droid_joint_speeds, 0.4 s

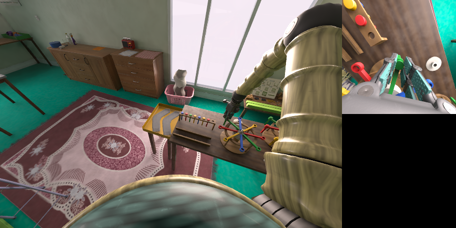R joints 124 27 -13 92 -8 -27 -39, 711 -570 161, 2 -1 -100, 28 -96 1, 20. Torso joints 776. Base. Head -8 46. Camera 130 -12 871, 69 -9 -72, -14 -99 0

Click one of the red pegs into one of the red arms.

[-0.01, 0.01, 0.00, 0.00, 0.00, 0.00, 0.00, 0.70, 0.000, 0.000, 0.000, 0.000, 0.00, 0.00]
